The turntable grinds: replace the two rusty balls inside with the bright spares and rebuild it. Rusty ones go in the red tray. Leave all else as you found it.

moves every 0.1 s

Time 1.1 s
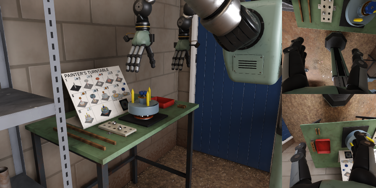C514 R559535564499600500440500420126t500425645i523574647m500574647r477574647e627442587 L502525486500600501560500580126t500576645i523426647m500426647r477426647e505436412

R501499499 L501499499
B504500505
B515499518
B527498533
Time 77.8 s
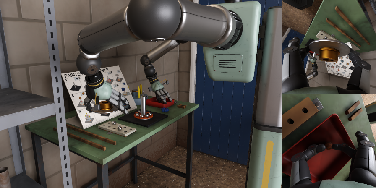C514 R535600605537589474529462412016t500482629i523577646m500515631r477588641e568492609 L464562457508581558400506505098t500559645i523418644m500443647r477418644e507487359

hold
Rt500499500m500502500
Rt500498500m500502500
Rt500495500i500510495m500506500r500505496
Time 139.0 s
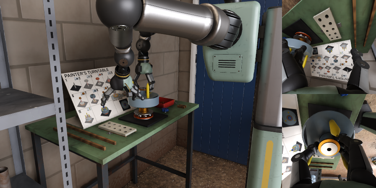C514 R503563543500600496591498458050t500466644i523518646m500533647r477528648e554463592 L474562487483584551408505462124t500572645i523398629m500430646r477398629e489481378

hold
R502494500
R501497500499500500500
R501499501
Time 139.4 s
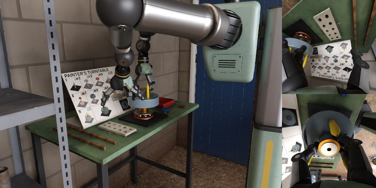C514 R503565543500600495591498458050t500466644i523518646m500533647r477528648e554464592 L474562487483584551408505462124t500572645i523398629m500430646r477398629e489481378

R501500501499500500500
R501499500
R501498499
R502497499
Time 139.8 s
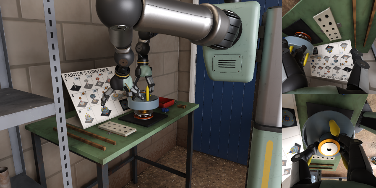C514 R502567543500600495591498458050t500466644i523518646m500533647r477528648e553466593 L474562487483584551408505462124t500572645i523398629m500430646r477398629e489481378

R502497500
R502497500
R502496501
R502495500
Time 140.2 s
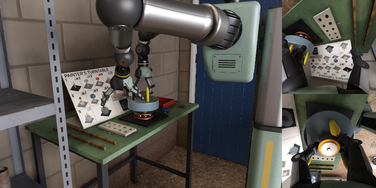C514 R502569543500600495591497458050t500466644i523518646m500533647r477528648e553467593 L474562487483584551408505462124t500572645i523398629m500430646r477398629e489481378

hold
hold
hold
hold
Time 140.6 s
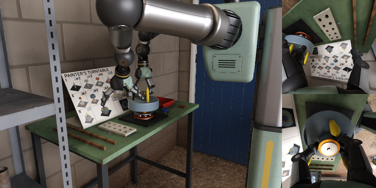C514 R503569543500600495591497458050t500466644i523518646m500533647r477528648e553467593 L474562487483584551408505462124t500572645i523398629m500430646r477398629e489481378

R501493500
R501494500
R501495500
R502496500
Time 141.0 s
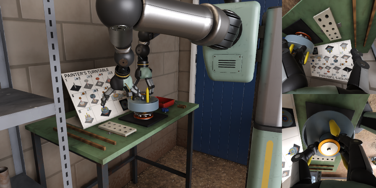C514 R502570543500600495591498458050t500466644i523518646m500533647r477528648e552467592 L474562487483584551408505462124t500572645i523398629m500430646r477398629e489481378

R502497500
R502498500
R502499500
R502499500
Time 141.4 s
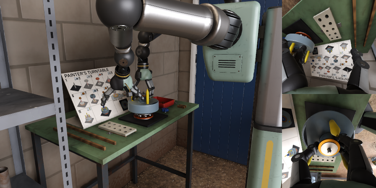C514 R502572543500600495591497458050t500466644i523518646m500533647r477528648e552469593 L474562487483584551408505462124t500572645i523398629m500430646r477398629e489481378

R502500500
R501499500e498501498
R501497500e498500497
Re500499499
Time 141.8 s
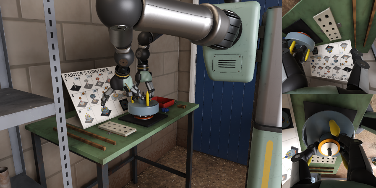C514 R502574543500600495591497458050t500466644i523518646m500533647r477528648e551470592 L474562487483584551408505462124t500572645i523398629m500430646r477398629e489481378

R502494500
hold
hold
R502500500t500531491i500494498m500482496r500483495
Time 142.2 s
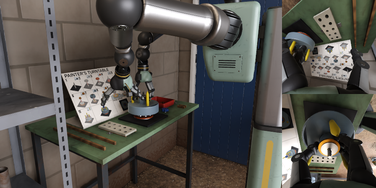C514 R502574543500600495591498458050t500466644i523518646m500533647r477528648e551470592 L474562487483584551408505462124t500572645i523398629m500430646r477398629e489481378

Rt500515500i500511504m500496502r500506502
Rt500491506i500546503m500515504r500537501
Rt500465503i500572490m500533501r500562489
Rt500459498i500561485m500536497r500556485
